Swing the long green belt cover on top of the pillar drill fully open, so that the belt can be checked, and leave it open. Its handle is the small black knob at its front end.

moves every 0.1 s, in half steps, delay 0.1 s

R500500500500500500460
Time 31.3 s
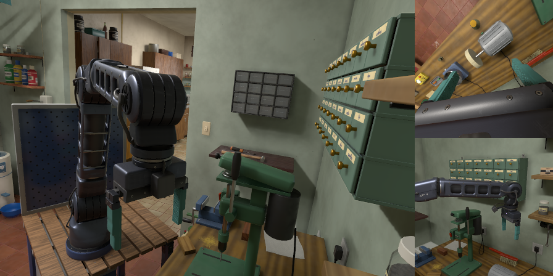C513 R479568351500600500573500569110e410510455

R499498516499498496460
R496492538493496490460
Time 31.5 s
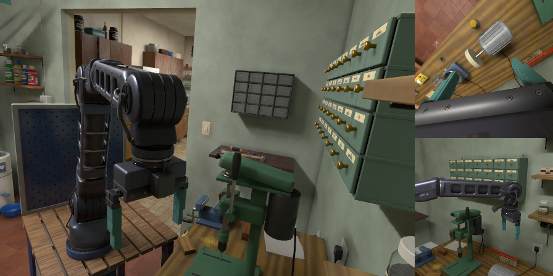C513 R479568351500600500573500569110e410510455

R495484571487492482500
R493478598483490475500
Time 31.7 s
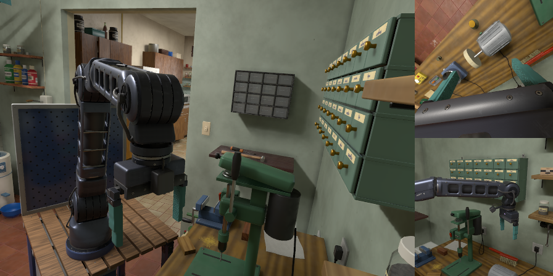C513 R479567354503600498572499570102e409509458

R496478617482488470471
R498476627479486468500
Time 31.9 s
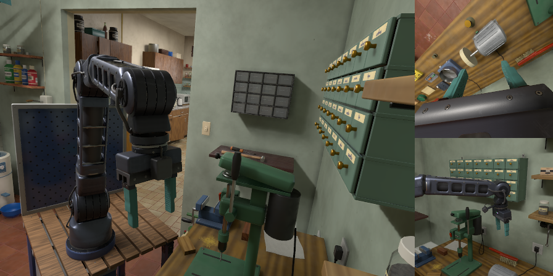C513 R479566363511599493569497572070e403506467

R502478632479486468500
R506478633479486468500
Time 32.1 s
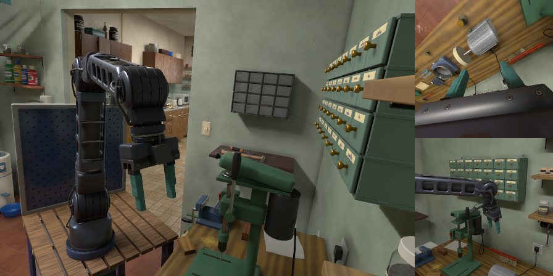C513 R479564374521597487566496575062e395503479

R510480634480486466500
R515482633479484465500
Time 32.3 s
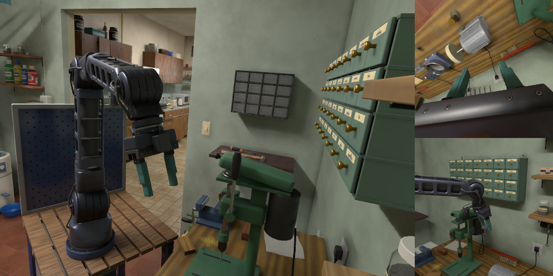C513 R479562385531593482562495578062e387502492

R519484634479484465500
R525486634479486468500
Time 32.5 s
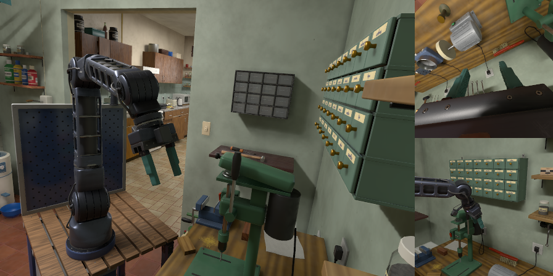C513 R481560397541588478558493581062e378503503

R529488633479486468500
R534490633480486466500
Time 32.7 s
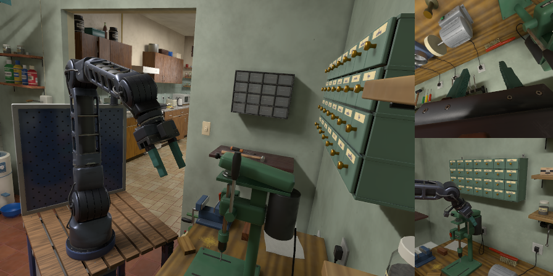C513 R483559408551582474554493584062e370505513

R539492631479484465500
R541494631480486466500
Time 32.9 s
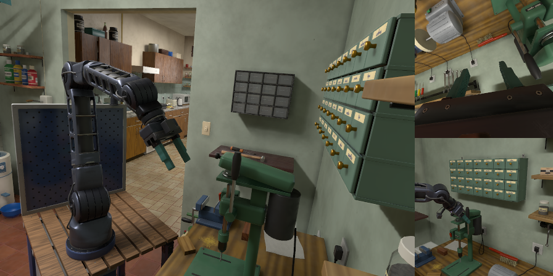C513 R486558420560575471549494587062e362507521

R546496630479486468500
R553498629480486466500
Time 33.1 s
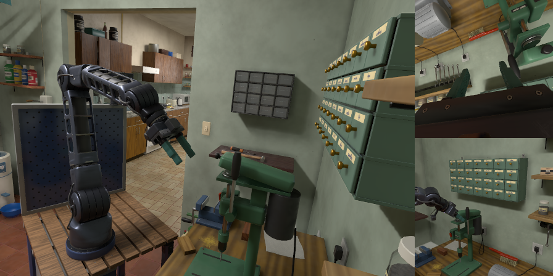C513 R490558431568567470545495589062e355510527

R554500621479486468500
R554502613480486469500
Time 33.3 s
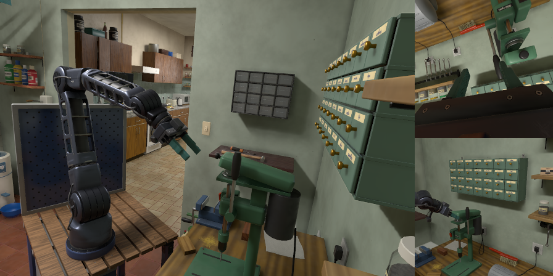C513 R494558442575558468541496591062e348513530

R547504595483488475500
R540504573489490480500
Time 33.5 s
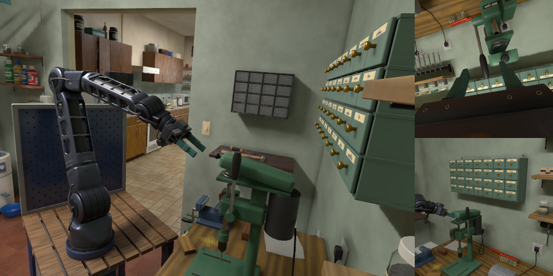C513 R499558451581549468537498593062e343514531

R526502548493494487500
hold
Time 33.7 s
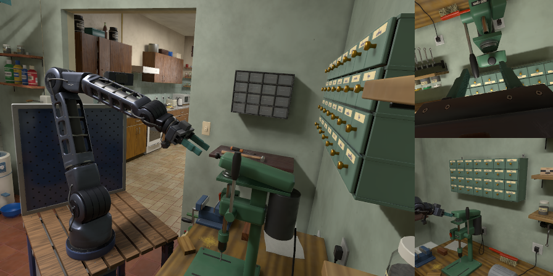C513 R502558457585543469535500594062e341515529

R506500508
hold
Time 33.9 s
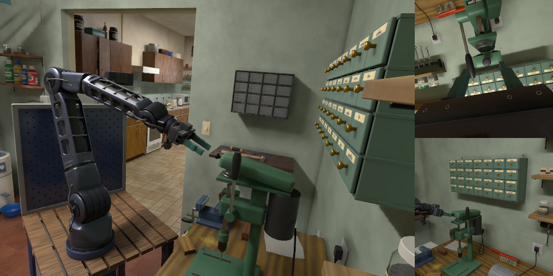C513 R503559459586541469534500594062e340515528

hold
R503500500499500499476
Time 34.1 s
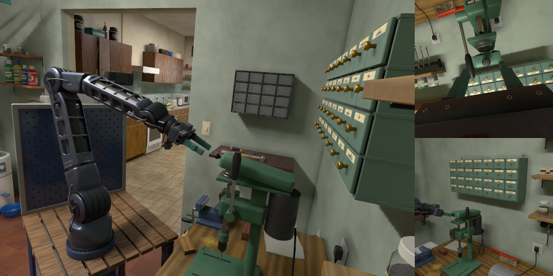C513 R504559459586541469534500594062e340515528

R523506494
R545516491
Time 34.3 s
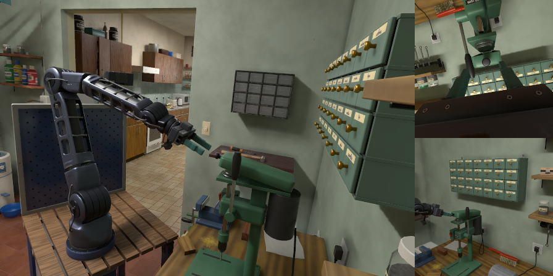C513 R504559459586541469534500594062e340515528

R559522488
R557522488
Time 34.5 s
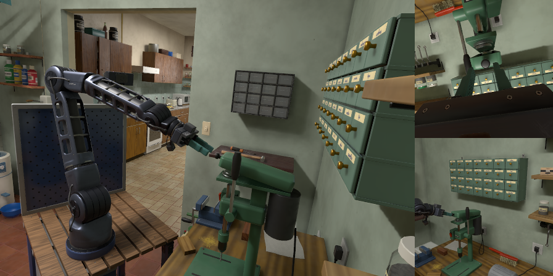C513 R508560458586540469534500594038e343513526

R542518489
R528512491
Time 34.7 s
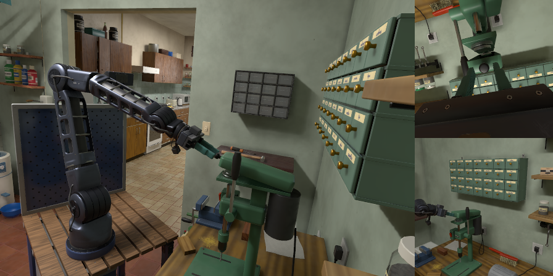C513 R513562457586540469534500594038e348511523

R514506494
hold
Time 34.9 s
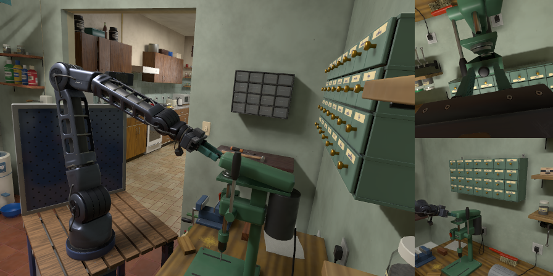C513 R515563457586540469534500594038e351509521

hold
R501500501500498500462
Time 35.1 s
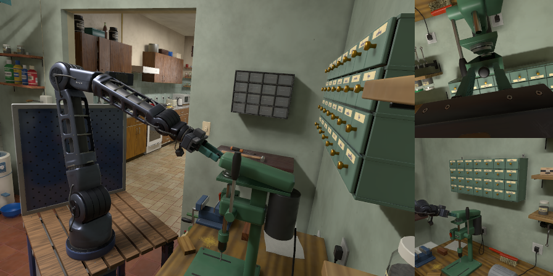C513 R515563456586540469534500594038e352509520

hold
hold
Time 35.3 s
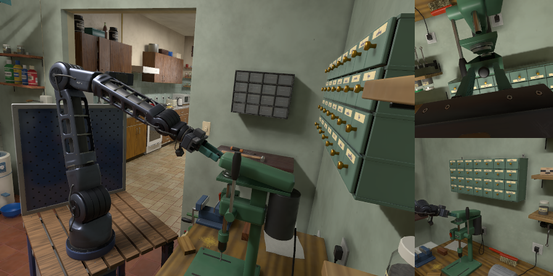C513 R516563457586540469534500594038e352509520

hold
hold
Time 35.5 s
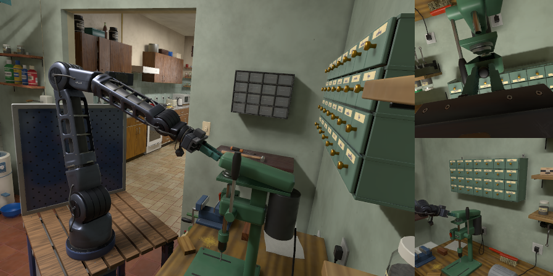C513 R516563456586540469533500594021e352509519

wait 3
R504484499503500506500
R508464497506500514500
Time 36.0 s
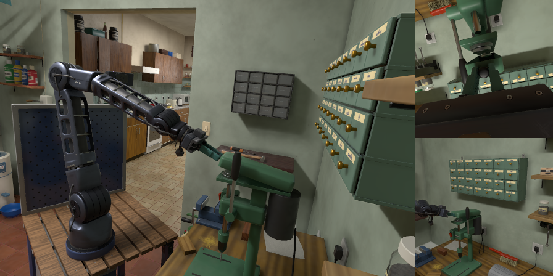C513 R516563456586541469534500594021e352509519

R520434494510500524500
R530414490511500531500e564494532
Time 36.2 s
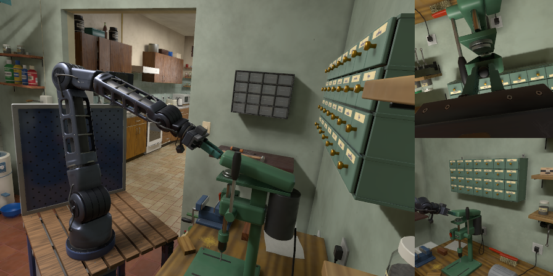C513 R516560456584546470533500594021e353509522

R545398486513500535500e583484501
R555392481514502540500e599476463
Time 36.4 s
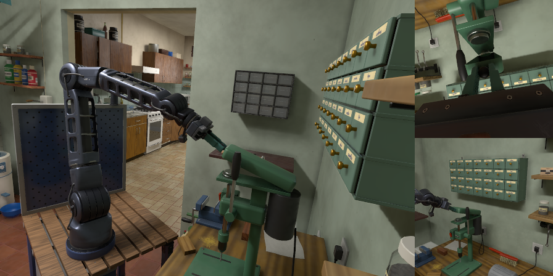C513 R519553455579555472533500594021e358509526

R568390477514502542500
R575396476516500544500
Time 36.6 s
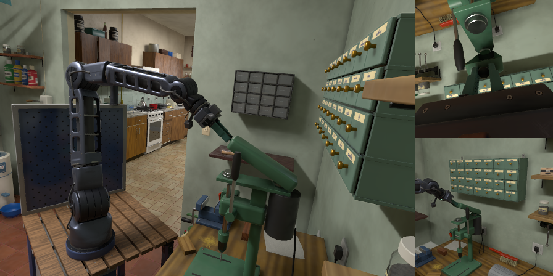C513 R523544454571565475533500594021e366507524

R581408473514500542500
R581420473514500540500
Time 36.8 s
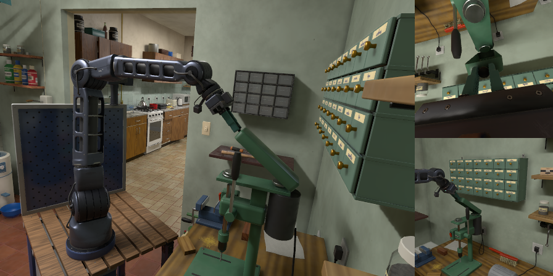C513 R529535452561576478534500594021e376505516

R581430473513500535500
R579440474513498532500
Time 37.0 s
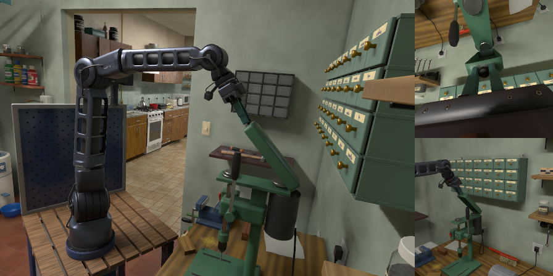C513 R536528449551584481534501594021e386503504

R578448473513498530500
R578454473513498530500
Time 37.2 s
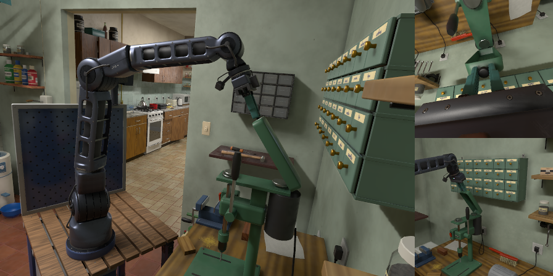C513 R542523447542589483534501594021e397503489

R578460473513498530500
R569468476511498525500
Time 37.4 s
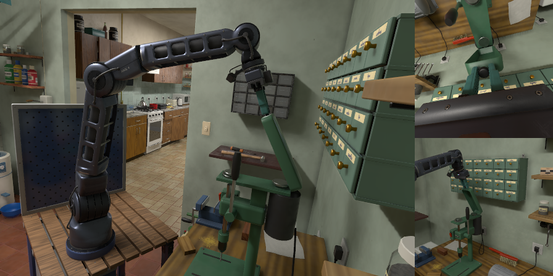C513 R549520445534593486534501594021e409506477

R556478480510498518500
R535486487507500510500
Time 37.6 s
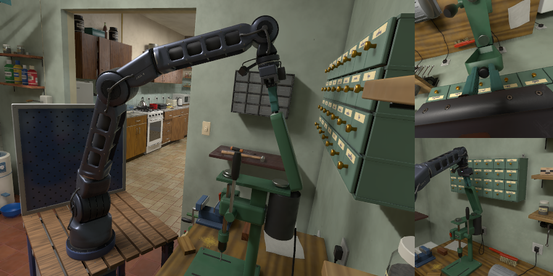C513 R555517443526596489534501594021e423511467

R518492493504500504500
hold
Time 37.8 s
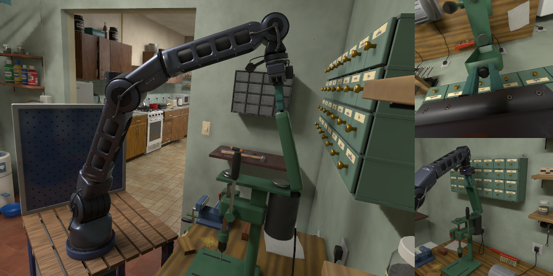C513 R557516442522597491534501594021e432515463

hold
hold
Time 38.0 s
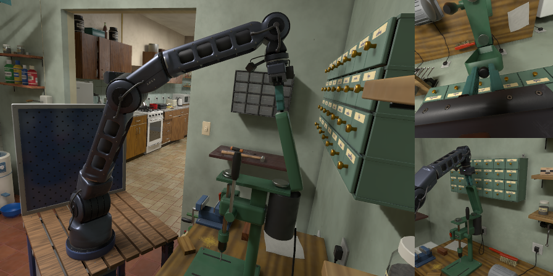C513 R557516442522597491534501594021e433515463

R508496497503500497525
hold
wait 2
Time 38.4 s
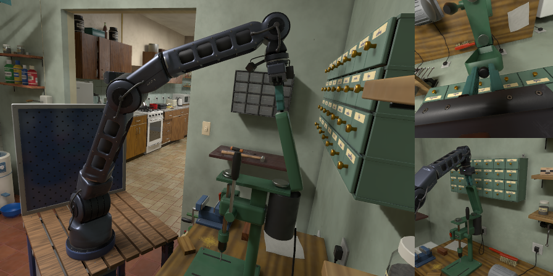C513 R557516442522597491534501594030e433515463

hold
hold
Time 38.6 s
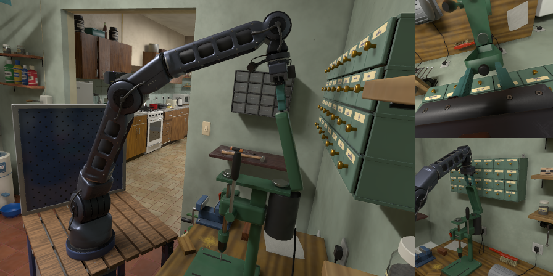C513 R558516441523597492534500594046e434516462

R497494500
R490474504
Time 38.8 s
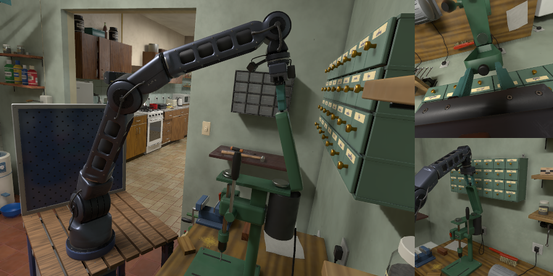C513 R558516441523597492534500594046e434516462

R477448509
R455426517
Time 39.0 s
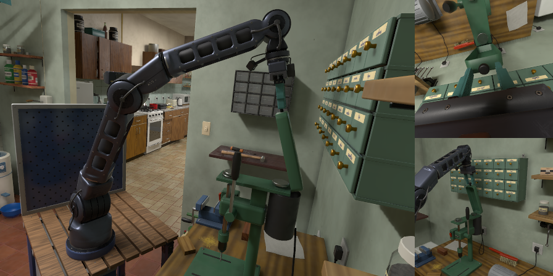C513 R557514441523597492534500594046e434516462

R434420524
R418430529
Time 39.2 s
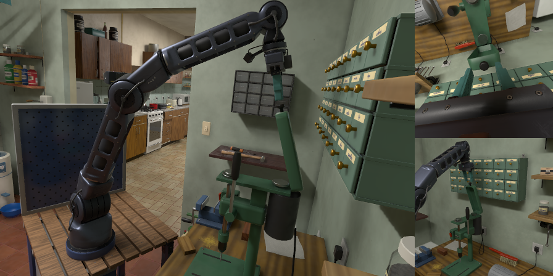C513 R553507443523597492534499594046e434515463

R422448527
R448472519
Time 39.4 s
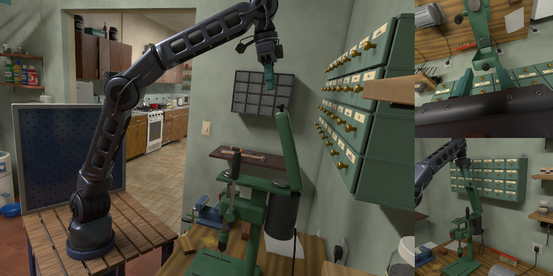C513 R546501446523597492534499594046e430513466

R475488509
hold
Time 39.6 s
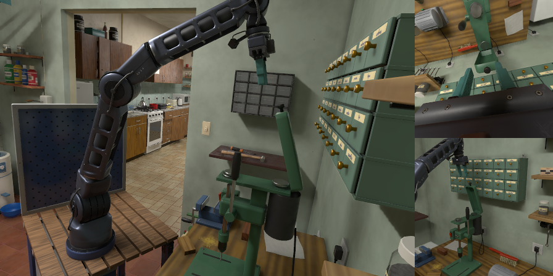C513 R541499447523597492534500594046e425511468

hold
hold
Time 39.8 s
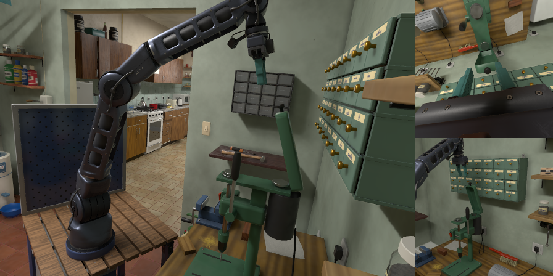C513 R541499447523597492534500594046e424511468

hold
hold
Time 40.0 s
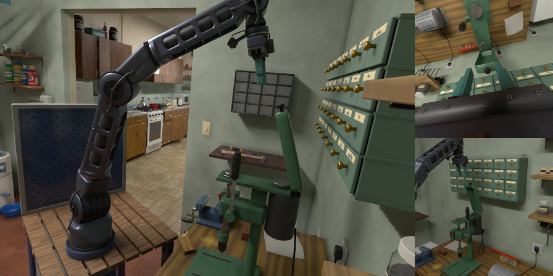C513 R541499447523597492534500594046e424511468

hold
hold
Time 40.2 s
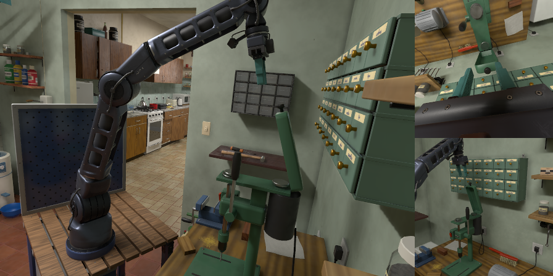C513 R541499447523597492534500594046e425511468

hold
hold
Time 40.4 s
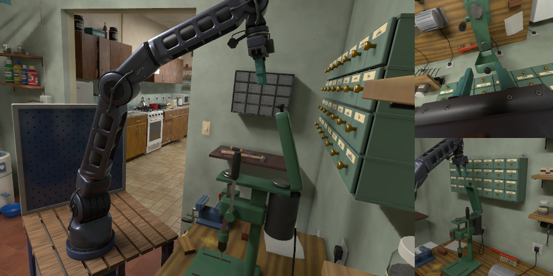C513 R541499447523597492534500594046e425511468

done
